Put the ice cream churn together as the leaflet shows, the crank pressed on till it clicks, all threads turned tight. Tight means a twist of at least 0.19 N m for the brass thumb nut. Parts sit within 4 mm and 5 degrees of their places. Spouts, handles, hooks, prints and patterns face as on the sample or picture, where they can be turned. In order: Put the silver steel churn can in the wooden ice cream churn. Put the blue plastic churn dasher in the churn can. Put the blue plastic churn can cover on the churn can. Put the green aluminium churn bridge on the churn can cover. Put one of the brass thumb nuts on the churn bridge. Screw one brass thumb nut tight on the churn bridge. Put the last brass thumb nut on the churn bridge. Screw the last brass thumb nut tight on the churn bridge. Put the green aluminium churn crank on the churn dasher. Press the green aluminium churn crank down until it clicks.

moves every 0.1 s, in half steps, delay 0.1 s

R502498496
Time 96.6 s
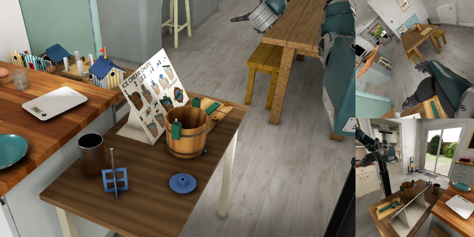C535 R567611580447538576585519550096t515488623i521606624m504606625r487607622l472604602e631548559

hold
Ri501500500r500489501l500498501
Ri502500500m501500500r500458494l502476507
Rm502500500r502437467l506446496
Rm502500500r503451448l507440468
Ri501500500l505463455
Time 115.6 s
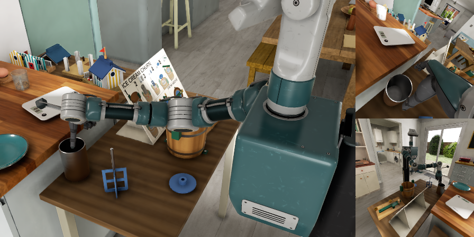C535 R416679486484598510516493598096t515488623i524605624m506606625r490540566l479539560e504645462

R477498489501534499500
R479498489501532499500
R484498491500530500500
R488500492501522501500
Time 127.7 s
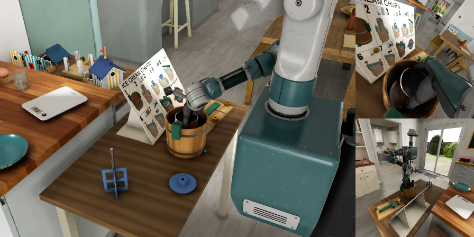C535 R511690526484598512519492598096t515488623i524606624m506605626r490541560l478540554e590612501

Rr500499505l501499504
Rr500500502
Rt500502501r500500501
Rt500502501
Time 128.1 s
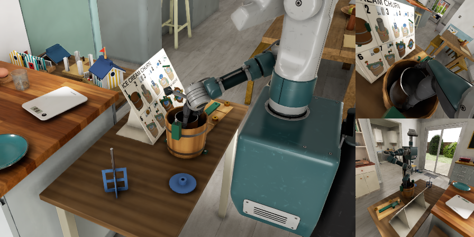C535 R511690526484598512519492598096t515487622i524606624m506606625r490540566l479539559e590612501

R501492499t500502501
R500482497
R500460497500498500500
R500440497501494499500t500502501i500498501m500498500
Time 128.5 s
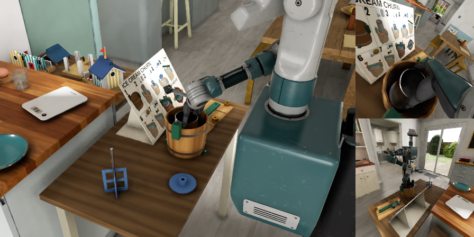C535 R511688526484598512520492598096t515489623i524606624m506606625r490540566l479539560e591611501

R501416499500486497500t500507501i500493501m500492500
R499402496500476494500t500511501i500489501m500488500
R488404487500466494500t500513500i500488500m500488500
R473420473502462496500t499511500i500489500m500488500
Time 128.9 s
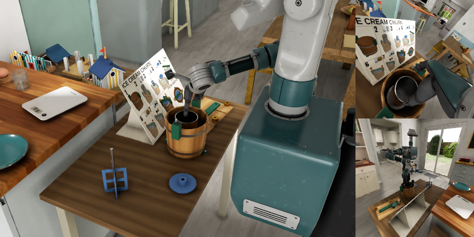C535 R511671525485598510507491599082t516498625i524596626m506596625r490540566l479539560e597607499

R456444456502462496500t499511500i500489500m500488500
R443462441500462494500t500513500i500488500m500488500
R432478432500462494500t500512500i500489500m500488500
R426486426500464494500t500510500i500488500m500488500
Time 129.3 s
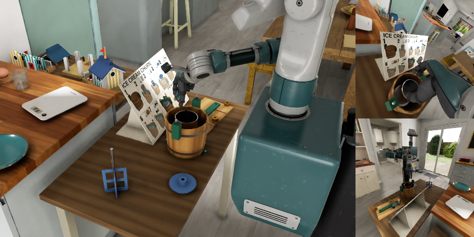C535 R500660514487599506477491597048t515515625i524579626m506578625r490540566l479539560e594607500

R422494422500464494500t500509500i500488500m500489500
R421498420500464494500t500508500i500494500m500495500
R421500420500464494500t500503500i500496500m500497500e423520515
R421500420502466496500
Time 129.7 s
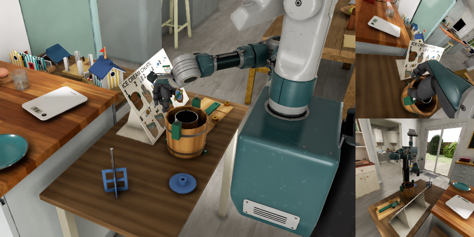C535 R486659501490599504456492589029t515524625i524569626m506569625r490540566l479539560e583611503

R421500420502466496500t501505499i499496499m500496499r500500499l500500499
R423500419500464494500t500502500i500499500m500499500r500500501l500501500
R421500420500464494500i500501500l500500501
R421502420499464496500r500500501l500500501
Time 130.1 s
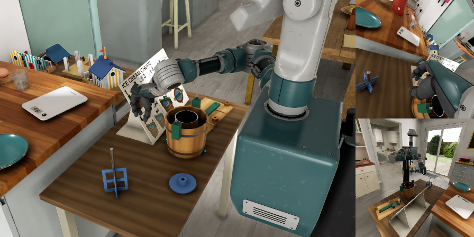C535 R468659483494600502432494573025t515527624i524567625m506567625r490540566l479539560e560617504

R422508422499464496500
R427512423502464496500e424510487
R437520433502466496500
R449526446500468497500
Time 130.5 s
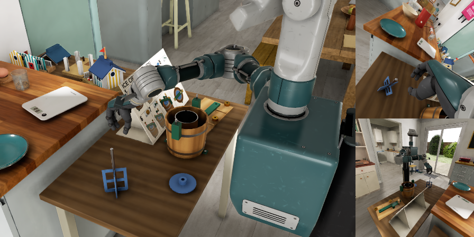C535 R453662468498600502416497554026t515526625i524568625m506567625r490540567l479539560e543620501

R469528466500476497500
R488524484500484497500
R498514494
R500506497
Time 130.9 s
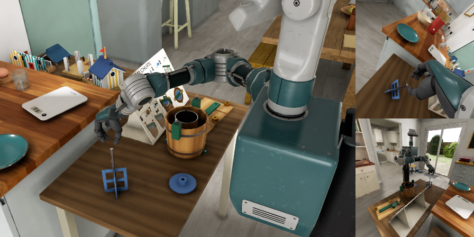C535 R449667464500600501410499543026t515526625i524568625m506567625r490540567l479539560e540622500

hold
hold
hold
R501506499
R501516499
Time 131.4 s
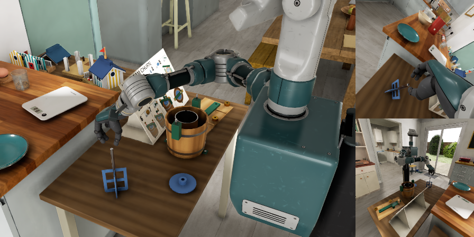C535 R449667463500600501410499543026t515526625i524568625m506567625r490540567l479539560e540622500

R503528497
R502534496500500503500
R502536496
R501532499
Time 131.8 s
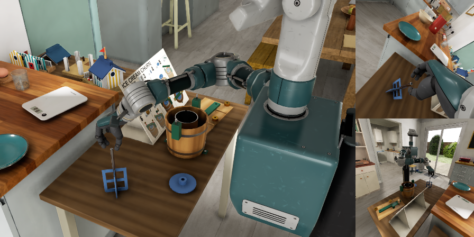C535 R449673463499600501410499543026t515526625i524568625m506567625r490540567l479539560e540624499

R501526499
R502520496
hold
hold
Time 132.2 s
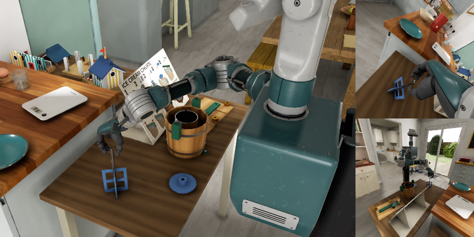C535 R449679464499600501410498543026t515526625i524568625m506567625r490540567l479539560e541627499

hold
Rt500506500i500495500m500495500
hold
Rt500506500i500495500m500495500
Rt500505500i500495500m500495500
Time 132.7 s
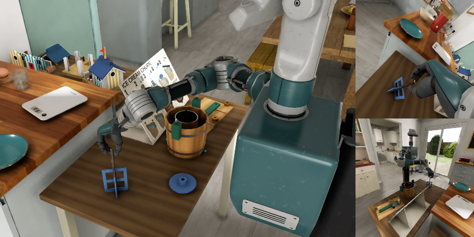C535 R449679464499600501410498543015t515532625i524563625m506562625r490540567l479539560e541627499

Rt500505500i500495500m500495500
Rt500505500i500494500m500495500
Rt500506500i500494500m500495500
Rt500506500i500494500m500495500
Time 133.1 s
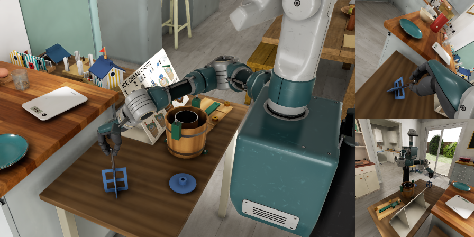C535 R449679464499600501410498543005t515537625i524557626m506557626r490540567l479539560e541627499

Rt500502499m500499499
Rt500507497i499498499m500497498r500500499l500500499
Rt501512495i499497498m500495497r500500497l501500497
R500500497t501511496i499498498
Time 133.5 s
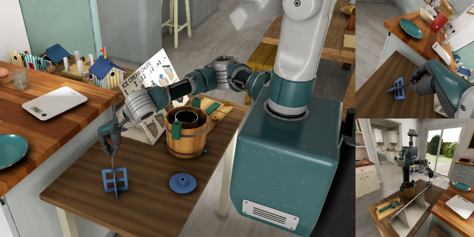C535 R449679464499600501410498543001t515538625i524553626m506556626r490540566l478539559e541627499

Rt501509497r500500497l501501497
Ri499497499r500500497l501500497
Rr500500497l500500498
Rr500500497l500500498
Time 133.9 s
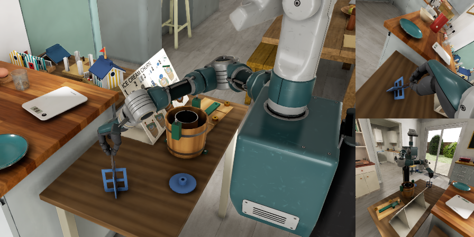C535 R449679464499600501410498543001t516539624i524554625m507556625r490540562l479539555e541627499

hold
R500496497t499508498r500500497l500501498
R500490497
R500478497
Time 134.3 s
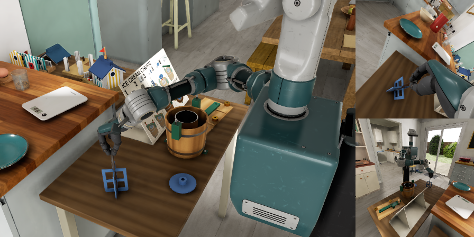C535 R449678464499600501410498543001t515539625i524554625m507556625r491540559l479540553e541627499

R501462499t500509497r499501498l500501498e500478506
R503446497500502500500
R503430497500504500500
R500414497500506500500t500510496m499493497r500502499
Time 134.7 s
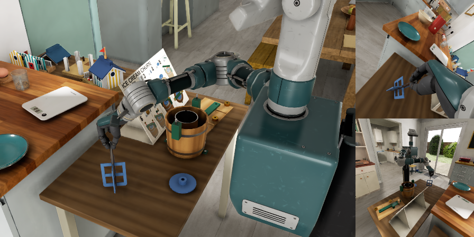C535 R449668464499600501410498544001t515539625i524554625m507556625r490541556l478541551e540623500

R500398497500508500500t500511495i499496498
R506390500501510499500t500512495i499495498m499492496e488454505
R514388509503512500500t500512496r500501500e494446505
R528394523501512501500
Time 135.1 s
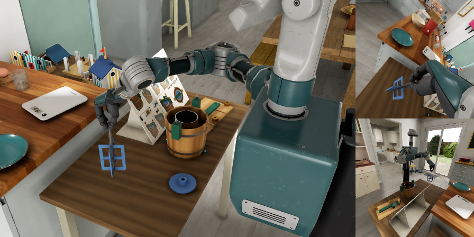C535 R450650464499600501413498549000t516540624i524553625m506556625r490542556l478541551e538617500

R547408541501514501500
R565428558500514500500
R575448570500512500500
R579464574500512500500
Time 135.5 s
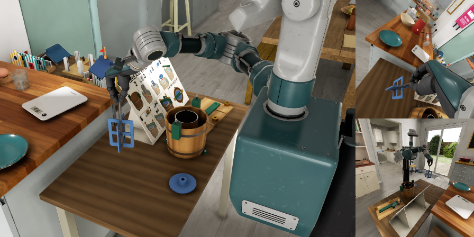C535 R460633474498600502418497557000t516540624i524553625m506556625r490543556l478541551e545608503

R582474577503512500500
R582478574503510500500
R583480576501510499500t499511496i499497499
R583482576500510500500
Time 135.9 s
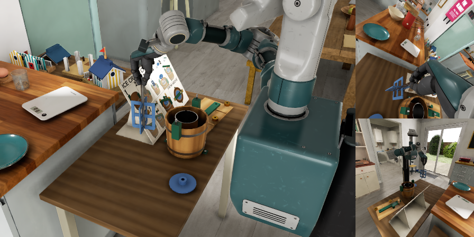C535 R478627492497600503423496564000t516540624i524553625m506556625r490543556l478541551e572606505

R583482579500512500500
R583482579503512500500
R583484579503512500500
R582494574501512501500
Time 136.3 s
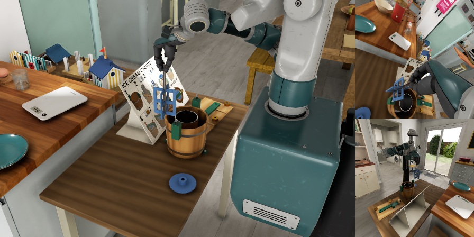C535 R495624509497600503429496570000t516540624i523553625m506556625r490543556l478541551e592604501

R581506573501512501500
R570522564500512500500
R554540549501512499500
R534548532503510500500t498511496e540496478
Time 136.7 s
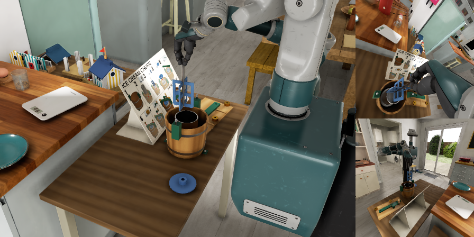C535 R509627521497600503434495575000t516540624i523553625m506556625r490543556l478541551e605602496

R519550515501508501500e526502485
R508538503
R504526499500502500500
R500514497501502499500
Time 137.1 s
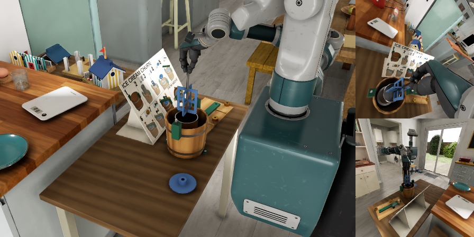C535 R512637525497600504438495578000t515540624i523553625m506556625r490543556l478541551e611601492

hold
hold
hold
hold
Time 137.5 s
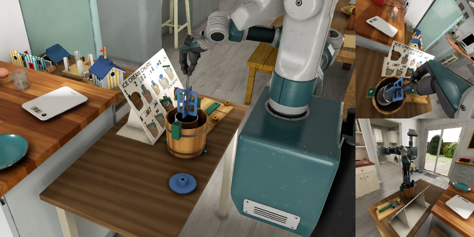C535 R512638525497600505438495579000t515540624i523553625m506556625r490543556l478541551e610601492

hold
hold
hold
hold
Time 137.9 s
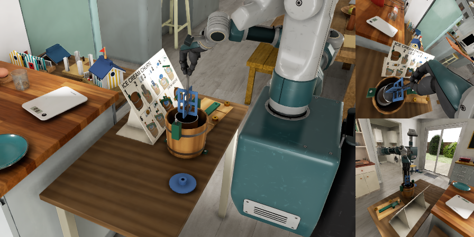C535 R512638525497600505438495578000t515540624i523553625m506556625r490543556l478541551e610601492

hold
hold
Rt497510497m500492496
hold
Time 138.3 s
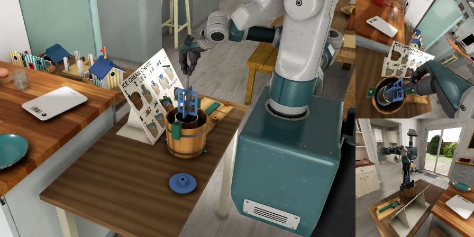C535 R512638525497600505438495578000t515540624i523553625m506556625r490543556l478541551e610601492

hold
hold
R500498494
R500500494t498511495i500498499
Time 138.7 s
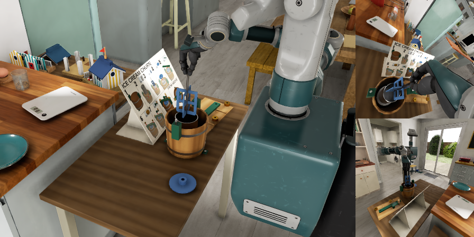C535 R512638525497600505438495578000t514539625i523553625m506556625r490543556l478541551e610601492

R502504496499498501500
R502508496
R502510496497498500500
R502510496
